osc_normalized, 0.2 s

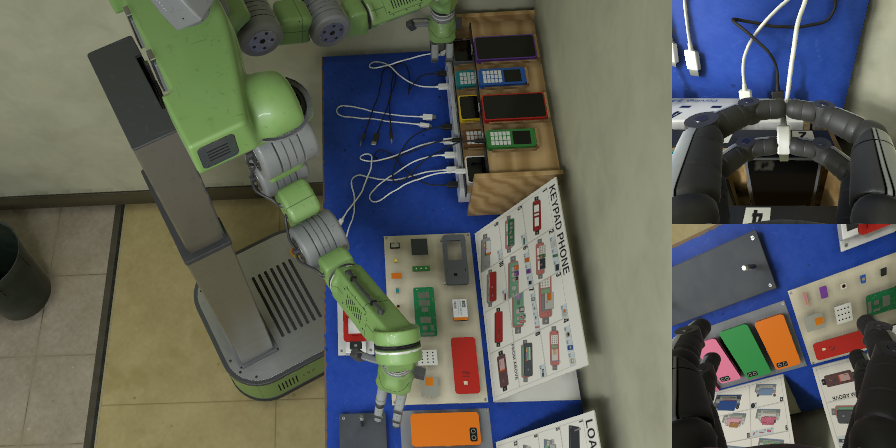R 98 -601 1007, 0 0 -100, 70 71 0, 126, tips 18 -74 147, 18 74 147, -18 74 147, -18 -74 147. L 659 144 904, 1 -1 -100, 47 88 0, 0, tips 18 8 131, 18 -5 131, -18 -11 129, -18 11 129. Base. Camera -124 -968 2527, 17 44 -88, 88 -47 -6

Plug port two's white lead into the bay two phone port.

[0.000, 0.000, 0.000, 0.000, 0.000, 0.000, -1.00, 0.000, 0.000, 0.000, 0.000, 0.000, 0.000, 0.000, 0.000, 0.000, 0.000, 0.000, 0.000, -0.017, 0.004, -0.007, 0.000, 0.000, 0.000, 1.00, 0.000, 0.000, 0.000, 0.000, 0.000, 0.000, 0.000, 0.000, 0.000, 0.000, 0.000, 0.000, 0.000, 0.000, 0.000]
